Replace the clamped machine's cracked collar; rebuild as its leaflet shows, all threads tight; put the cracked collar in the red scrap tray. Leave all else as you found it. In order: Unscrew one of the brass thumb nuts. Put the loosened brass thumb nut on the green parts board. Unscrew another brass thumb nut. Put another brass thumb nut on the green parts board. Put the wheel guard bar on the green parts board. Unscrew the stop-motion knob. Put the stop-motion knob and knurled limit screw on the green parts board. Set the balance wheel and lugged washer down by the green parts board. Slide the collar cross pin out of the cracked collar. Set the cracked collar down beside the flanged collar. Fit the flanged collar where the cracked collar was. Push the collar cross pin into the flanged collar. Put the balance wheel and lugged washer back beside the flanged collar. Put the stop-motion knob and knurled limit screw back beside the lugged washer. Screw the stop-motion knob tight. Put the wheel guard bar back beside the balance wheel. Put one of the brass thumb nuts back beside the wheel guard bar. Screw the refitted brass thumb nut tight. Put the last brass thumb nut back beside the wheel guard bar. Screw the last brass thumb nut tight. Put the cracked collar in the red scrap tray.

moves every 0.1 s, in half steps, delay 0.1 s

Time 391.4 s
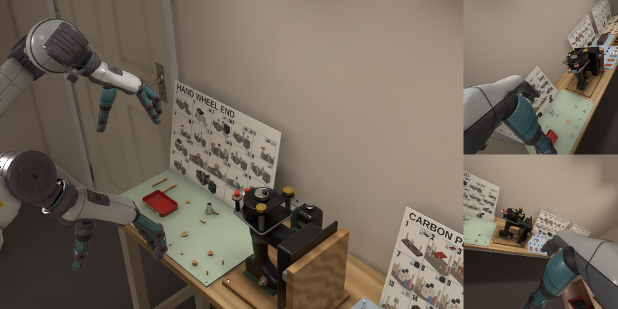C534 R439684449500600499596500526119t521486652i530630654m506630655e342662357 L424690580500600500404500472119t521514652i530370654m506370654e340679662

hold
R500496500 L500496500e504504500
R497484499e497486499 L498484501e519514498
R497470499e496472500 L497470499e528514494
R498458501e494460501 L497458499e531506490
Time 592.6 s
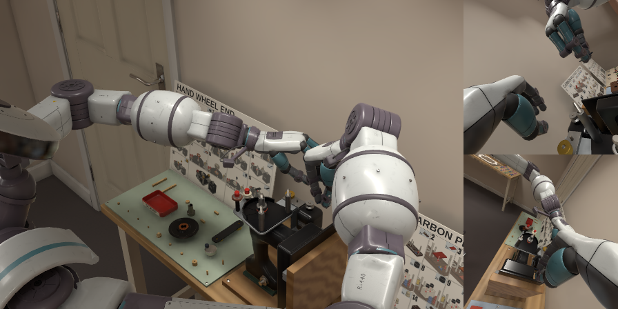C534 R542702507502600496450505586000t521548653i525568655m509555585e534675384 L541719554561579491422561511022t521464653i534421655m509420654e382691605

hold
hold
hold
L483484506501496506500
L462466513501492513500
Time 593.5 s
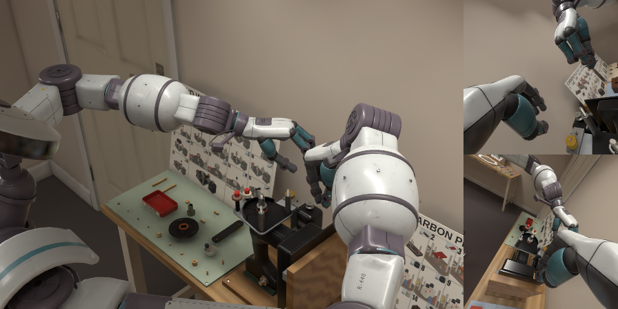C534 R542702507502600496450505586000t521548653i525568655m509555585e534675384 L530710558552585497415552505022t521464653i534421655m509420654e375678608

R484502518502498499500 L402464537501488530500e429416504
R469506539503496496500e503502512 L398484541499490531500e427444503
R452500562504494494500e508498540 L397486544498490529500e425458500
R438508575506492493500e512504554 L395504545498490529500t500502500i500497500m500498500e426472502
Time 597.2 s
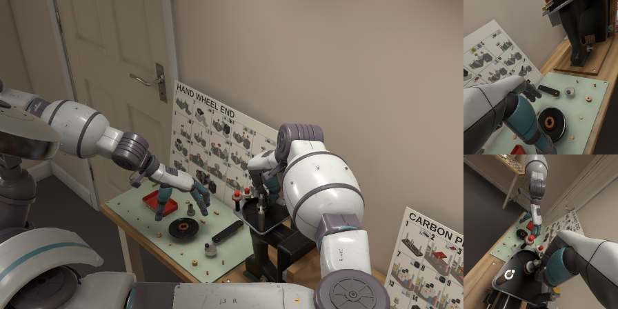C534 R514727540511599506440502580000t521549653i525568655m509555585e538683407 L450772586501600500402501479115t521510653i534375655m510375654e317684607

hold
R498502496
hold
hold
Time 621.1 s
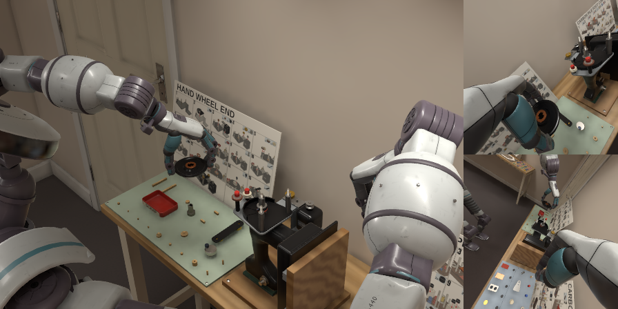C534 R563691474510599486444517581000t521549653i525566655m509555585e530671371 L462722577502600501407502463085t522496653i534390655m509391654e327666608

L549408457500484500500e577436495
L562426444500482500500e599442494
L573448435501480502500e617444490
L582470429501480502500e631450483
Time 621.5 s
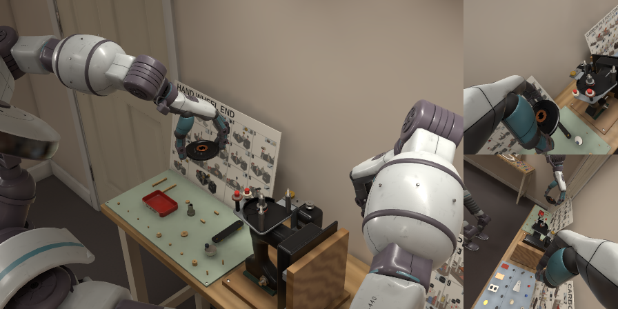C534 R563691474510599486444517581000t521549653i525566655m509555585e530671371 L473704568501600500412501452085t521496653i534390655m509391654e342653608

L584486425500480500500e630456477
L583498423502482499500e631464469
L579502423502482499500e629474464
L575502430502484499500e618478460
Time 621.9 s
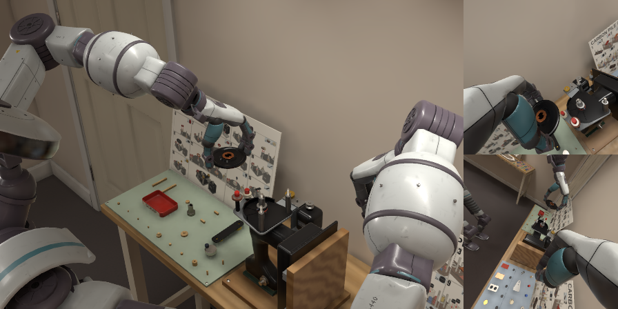C534 R563691474510599486444517581000t521549653i525566655m509555585e530671371 L488702555501600500419501441085t521496653i534390655m509391654e369644603

L570502437500486500500e605484460
L558504444500488500500e590486460
L549508453502490499500e574492465
L535518466501492497500e553500475
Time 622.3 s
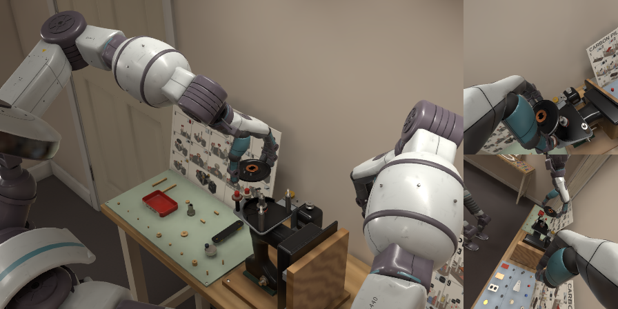C534 R563691474510599486444517581000t521549653i525566655m509555585e530671371 L504703540500600501426501432085t521496653i534390655m509391654e391641595

L522530481e535510486
L509530491
L501522497
L497512499500500500500
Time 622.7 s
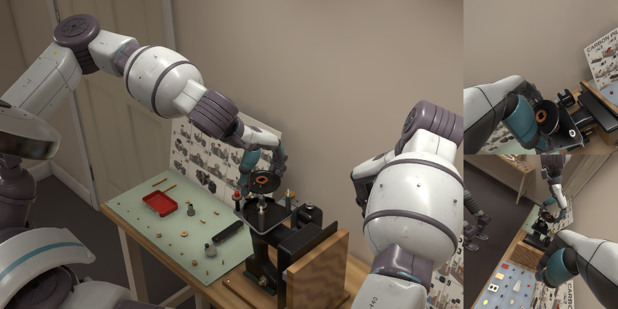C534 R563691474510599486444517581000t521549653i525566655m509555585e530671371 L508709536501600501428501430085t521496653i534390655m509391654e400642592

hold
hold
hold
hold
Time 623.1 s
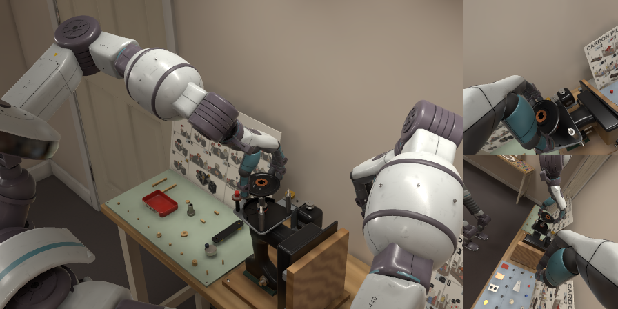C534 R563691474510599486444517581000t521549653i525566655m509555585e530671371 L508710536501600501428501430085t521496653i534390655m509391655e400643592

hold
L500500500
L500504500
L500510500
L500512500
L500510500
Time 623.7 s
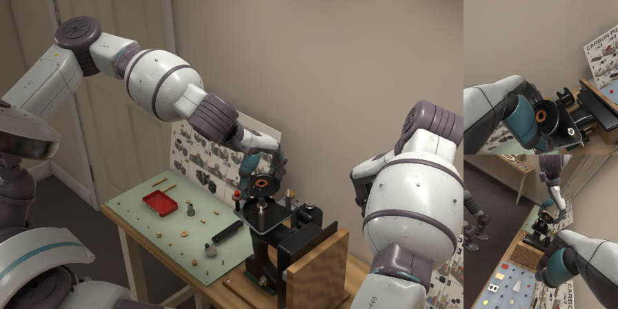C534 R563691474510599486444517581000t521549653i525566655m509555585e530671371 L508711536501600501428501430085t521496653i534390655m509391654e400643592

L500510500
L500510500
L500510500
L500508500
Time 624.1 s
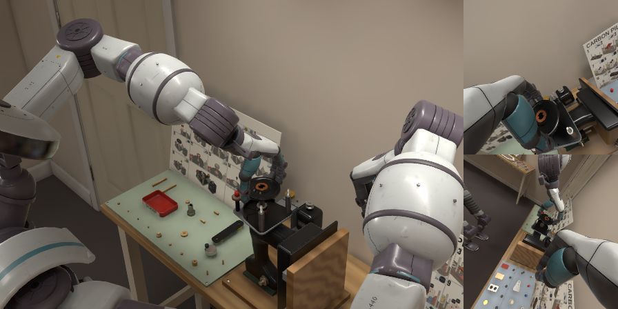C534 R563691474510599486444517581000t521549653i525566655m509555585e530671371 L508714536501600501428501430085t521496653i534390655m509391654e401645592

L500508500
L500508500
L500508500
L500508500
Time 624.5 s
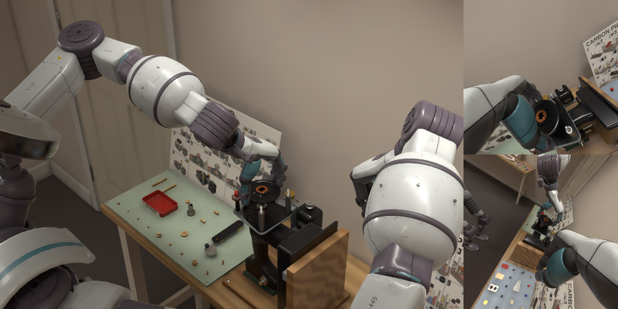C534 R563691474510599486444517581000t521549653i525566655m509555585e530671371 L508716537501600501428501430085t521496653i534390655m509391655e401646592

L500508500
L499508498
hold
hold
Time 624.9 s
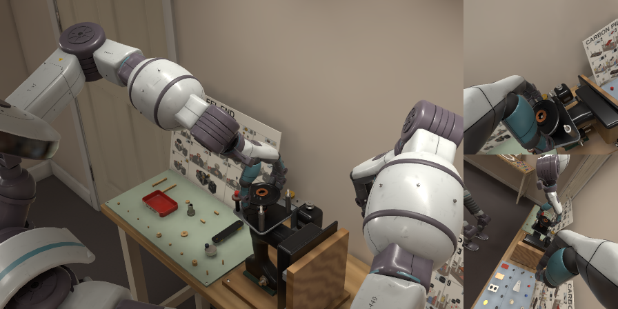C534 R563691474510599486444517581000t521549653i525566655m509555585e530671371 L508718536501600501428501430085t521496653i534390655m509391654e402648593

hold
L501498502
L503500505
hold
hold
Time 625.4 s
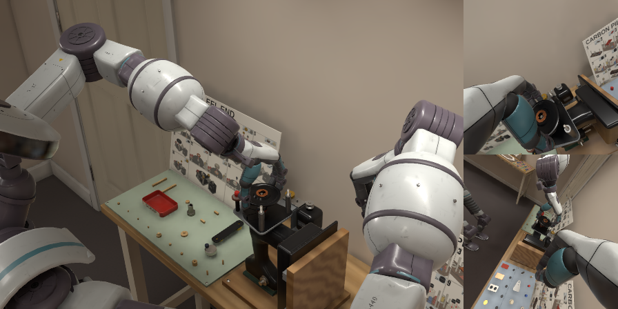C534 R563691474510599486444517581000t521549653i525566655m509555585e530671371 L508718537501600501428501430085t521496653i533391655m509392655e402648593

Lt501474500i499511500
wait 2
L500500500
L499500498
L498500496
hold
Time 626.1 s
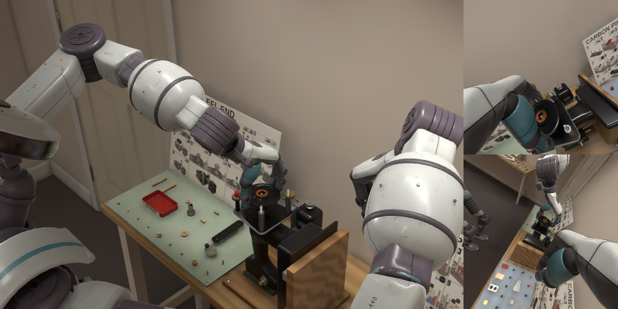C534 R563691474510599486444517581000t521549653i525566655m509555585e530671371 L508718537501600501428501430085t521496653i534391655m509392655e402648593

hold
L500502500
L500506500
L500510500
L500508500
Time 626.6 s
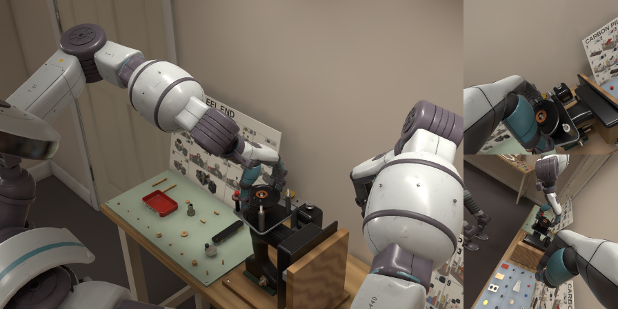C534 R563691474510599486444517581000t521549653i525566655m509555585e530671371 L508719536501600501428502430085t521496653i534391655m509392655e402649593

L500508500
L500508500
L499508498
L500498500
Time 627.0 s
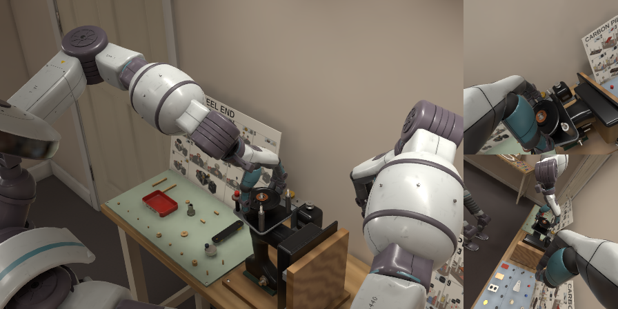C534 R563691474510599486444517581000t521549653i525566655m509555585e530671371 L508721536501600501428501430085t521497653i534391655m509392655e402650593

L500498500
hold
hold
hold
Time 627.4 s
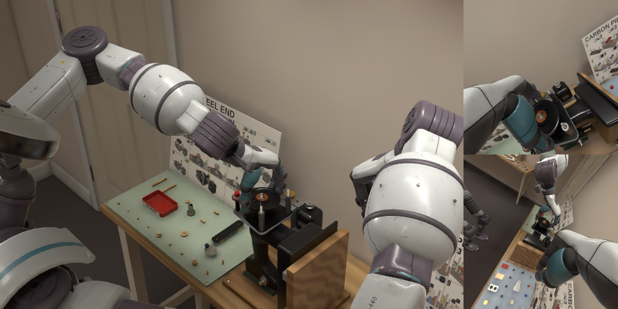C534 R563691474510599486444517581000t521549653i525566655m509555585e530671371 L508721536501600501428501430085t521496653i534391655m509392655e402650593

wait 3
L500500500t501478500i499509500m500510499
Lt500491500i500504500m500504499
Lt500501500i500499500m500499500
hold
hold
Lt500500501i500499500m500499500
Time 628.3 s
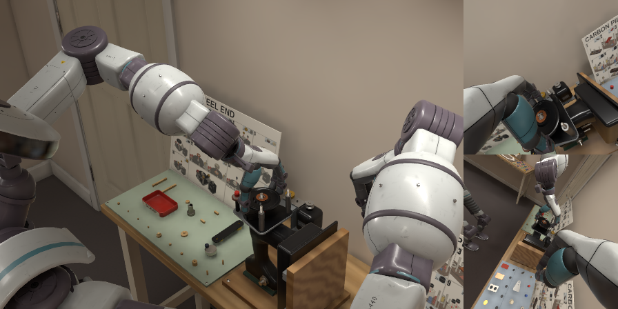C534 R563691474510599486444517581000t521549653i525566655m509555585e530671371 L508721536501600501428502430089t521499653i534389655m509390655e402650593

Lt500501500i500498500m500498500
Lt500505500i500492500m500492500
Lt500509500i500490500m500489500
Lt500506500i500493500
hold
Lt500498500
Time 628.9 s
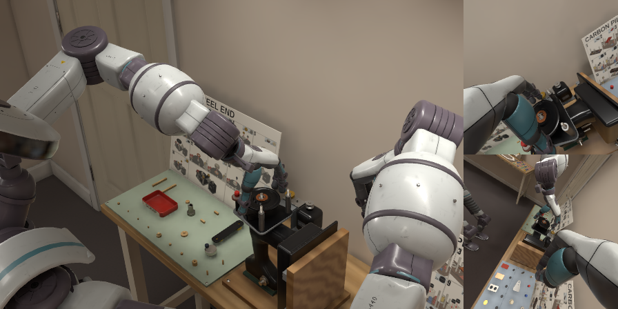C534 R563691474510599486444517581000t521549653i525566655m509555585e530671371 L508721536501600501428501430108t521508654i534379655m509380655e402650593

hold
hold
hold
L500490500
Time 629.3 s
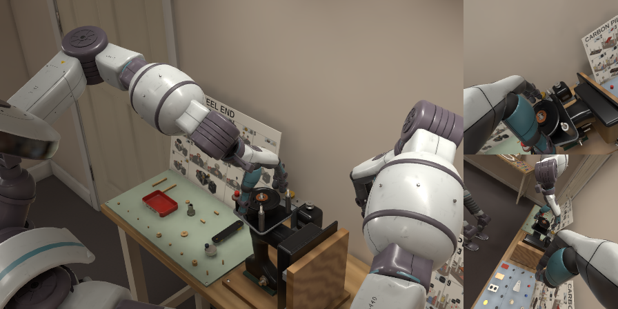C534 R563691474510599486444517581000t521549653i525566655m509555585e530671371 L508721536501600501428501430106t521505654i534379655m509379655e402650593

L500480500
L500472500
L497466499i500501500m500502500
L498454501t500496500i500504500m500505500
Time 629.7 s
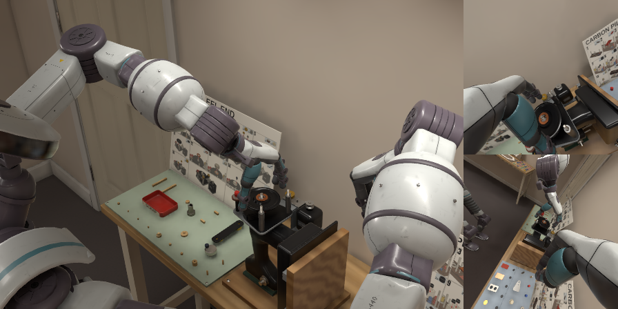C534 R563691474510599486444517581000t521549653i525566655m509555585e530671371 L508717536501600501428502430106t521505654i534379655m509379655e402649593

L497444504t500493500i500508500m500508500e486470498
L483440517500508500500t500490500i500510500m500510500e462470509
L463444535500518500500t500491500i500510500m500511500e430480526
L439462557500526500500t500491500i500510500m500511500e392502548
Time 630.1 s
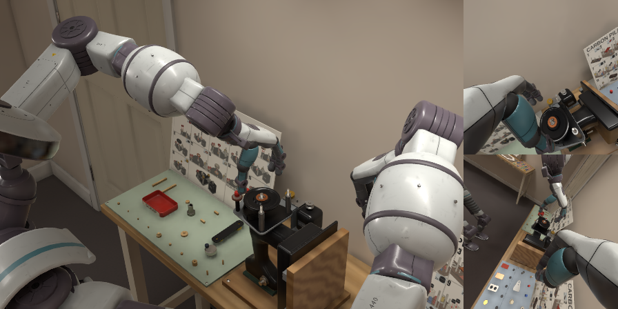C534 R563691474510599486444517581000t521549653i525566655m509555585e530671371 L507707537501600501427502432091t521498654i534387655m509387655e398643593

L422482574497534499500t500491500i500510500m500511500e371524554
L414496580497538499500t500492500i500511500m500511500e355534552
L416502579498538501500t500492500i500511500m500511500e353538544
L425510570500538500500t500492500i500505500m500505500e366546534
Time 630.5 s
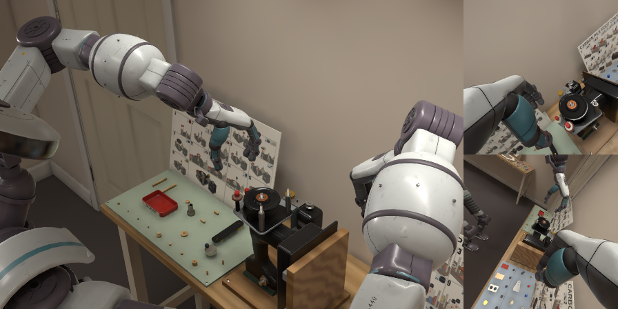C534 R563691474510599486444517581000t521549653i525566655m509555585e530671371 L490702553502600501412502453063t521486654i534402655m509403655e373646603

L432526563498538501500t500491500i500505500m500504500e379554525
L441548554498538501500t500500499e396556518
L450570543498538501500t501493499i499507499m500506499e415556511
L464592528498534501500t500498500i500501500m500501500e438556509
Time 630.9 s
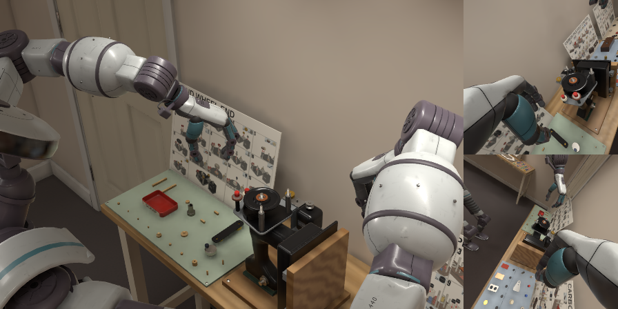C534 R563691474510599486444517581000t521549653i525566655m509555585e530671371 L477709565502600501402502478050t521480653i534409655m509409655e348656609

L480608514498530501500t500496500i500501500m500501500e464556508
Re498500501 L493612503499528498500i500497500m500498500e483556506
L496616500500526500500e494556505
L498612496500526500500e500550504
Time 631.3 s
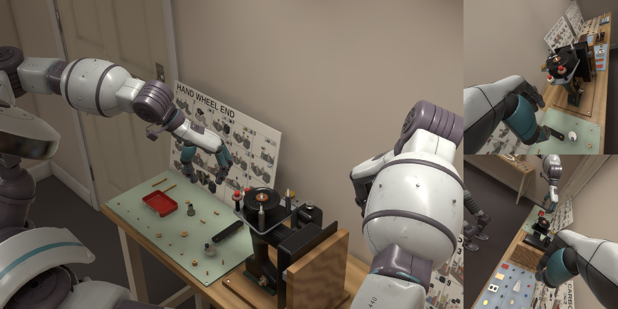C534 R563691474510599486444517581000t521549653i525566655m509555585e530671371 L473730568502600500400502500045t521475653i533410655m509410654e339668610

L496616495498526501500e502552504
L498604496499524498500e505544502
L496600497499520498500e507540501
L498590496499518498500e507538501
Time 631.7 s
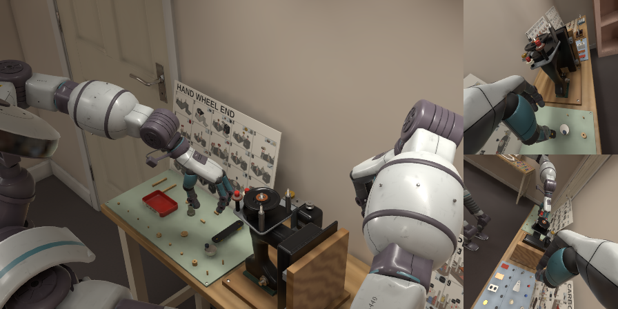C534 R563691474510599486444517581000t521549653i525566655m509555585e530671371 L472753567501600500402501518046t521475653i533408654m509409654e340678611

L499576498500514500500e509534500
L499566498500512500500e509528500
L499556498500512500500e509520500
L499542498
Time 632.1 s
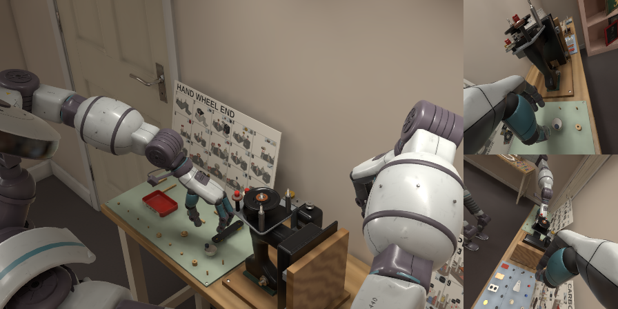C534 R563691474510599486444517581000t521549653i525566655m509555585e530671371 L472769566501600500404501528046t521475653i533408654m509409654e342685611

L500530500
L500518500
L500506500
hold
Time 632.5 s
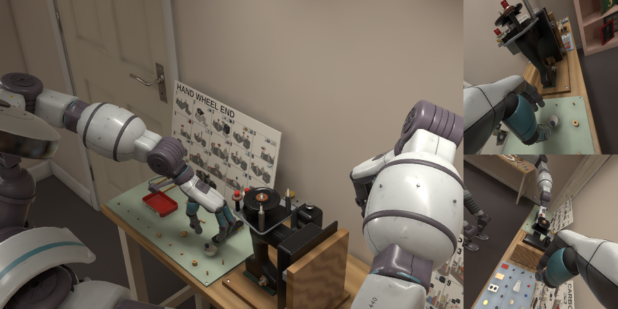C534 R563691474510599486444517581000t521549653i525566655m509555585e530671371 L472774566501600500405501530046t521475653i533408654m509409654e344688611

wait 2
L499514494
L499530487
L498544486
L499544487
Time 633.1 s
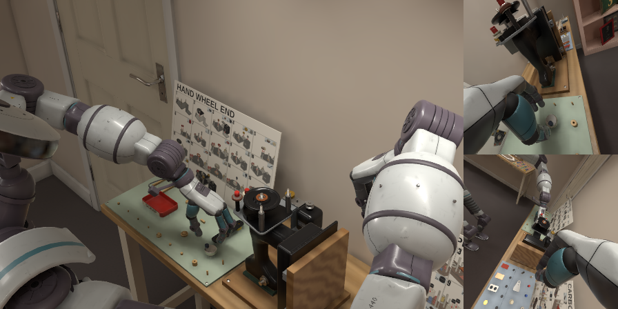C534 R563691474510599486444517581000t521549653i525566655m509555585e530671371 L471777565501600500405501530046t521475653i533408654m509409654e344689611

L499540494e506518499
Rt500502499 L499534498e506512499
L500526500e504508500
L500518500
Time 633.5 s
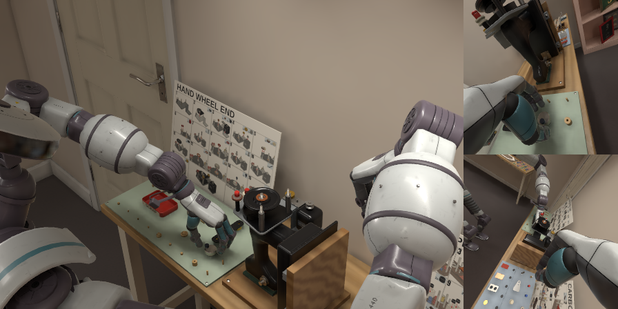C534 R563691474510599486444517581000t521549653i525566655m509555585e530671371 L471785563501600500405501530046t521475653i533408654m509409654e346693610

L500510500
hold
hold
Lt500496500i500503500m500503500
Lt500495500i500504500m500504500
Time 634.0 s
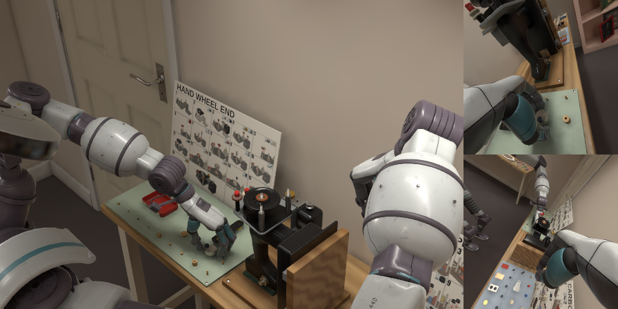C534 R563691474510599486444517581000t521549652i525566655m509555585e530671371 L471788563501600500405501530046t521475653i533409654m509409654e347694610

Lt500495500i500504500m500504500
Lt500496500i500504500m500504500
Lt500496500i500504500m500504500
Li500504500m500504500
